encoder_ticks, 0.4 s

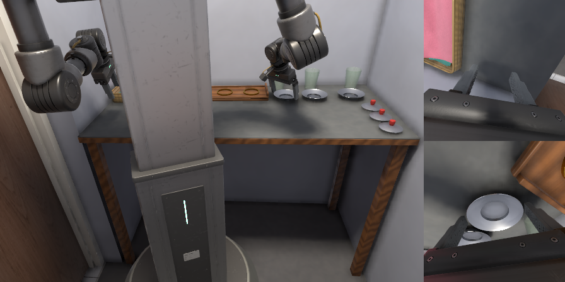R joints -13 23 17 89 -24 -68 80, 335 -548 32, 14 -31 -94, 91 41 0, 110. L joints -10 1 -17 116 6 -86 80, 397 149 132, 32 -13 -94, -88 34 -34, 61. Torso joints 945. Base. Camera -698 55 511, 83 -21 -52, -28 -96 -5
1895,2307,2243,3062,1771,1271,2954,110,1940,2059,1850,3363,2114,1067,2956,61,945,0,0,2048

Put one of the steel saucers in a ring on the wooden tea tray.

1905,2315,2236,3032,1779,1290,2947,110,1940,2059,1850,3363,2114,1067,2956,61,945,0,0,2048
